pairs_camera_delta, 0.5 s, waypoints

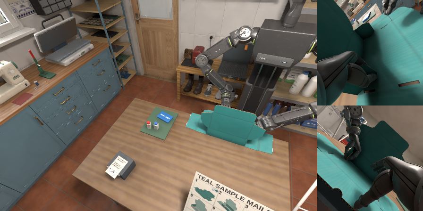R 488 62 1191, -11 98 14, -24 11 -96, 81, tips 13 -10 103, 17 89 104, 3 89 105, -10 90 102, -24 88 86. L 539 208 1085, 4 68 73, 99 5 -9, 0, tips 15 -36 102, 14 -45 104, 4 -44 104, -10 -42 101, -21 -43 91. Base. Camera 1832, -9 -69 -71

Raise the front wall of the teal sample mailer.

R: position x=+109 y=+7 z=+53 rotation rx=-15.0 ry=+2.0 rz=+7.0 thumb thumb_x=+0 thumb_y=+1 thumb_z=+0 index index_x=+0 index_y=+0 index_z=+0 middle middle_x=+0 middle_y=+0 middle_z=+0 ring ring_x=+0 ring_y=+0 ring_z=+0 little little_x=+0 little_y=+0 little_z=+0 | L: position x=+4 y=+7 z=+7 rotation rx=+1.2 ry=+0.5 rz=-1.1 thumb thumb_x=+2 thumb_y=-26 thumb_z=-15 index index_x=+3 index_y=+15 index_z=-6 middle middle_x=+0 middle_y=+5 middle_z=-2 ring ring_x=+0 ring_y=+1 ring_z=+0 little little_x=-2 little_y=-1 little_z=+0 | base forward=+0 left=+0 turn_left=+0.0
